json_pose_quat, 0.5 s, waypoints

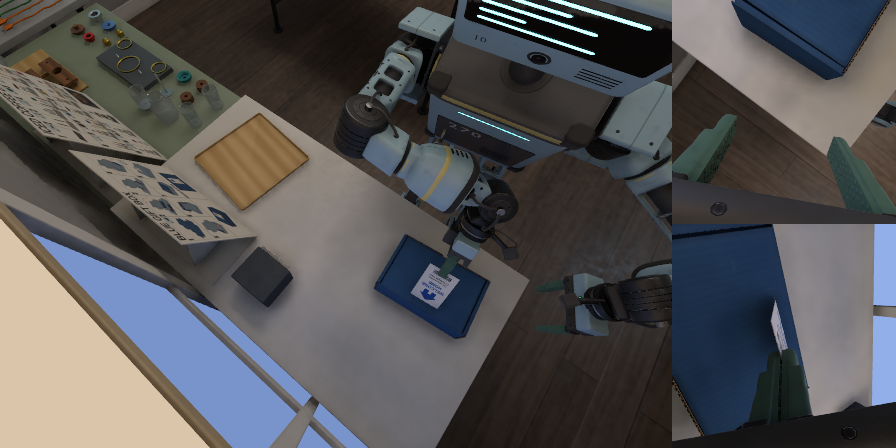R 495 58 174, 57 -3 -82, 82 -4 57, 0. L 463 286 171, 8 -27 -96, -96 -28 0, 80. Base. Camera 789 -59 915, -34 -21 -92, -50 87 -1
{"right": {"position": [0.495, 0.058, 0.174], "rotation": [0.218, 0.691, 0.659, 0.203], "gripper": 0.000}, "left": {"position": [0.463, 0.286, 0.171], "rotation": [0.085, 0.791, -0.594, 0.118], "gripper": 0.080}, "base": [0.000, 0.000, 0.000]}

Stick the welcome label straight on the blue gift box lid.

{"right": {"position": [0.469, 0.058, 0.141], "rotation": [0.217, 0.691, 0.659, 0.202]}, "left": {"position": [0.463, 0.286, 0.170], "rotation": [0.085, 0.792, -0.594, 0.117]}}
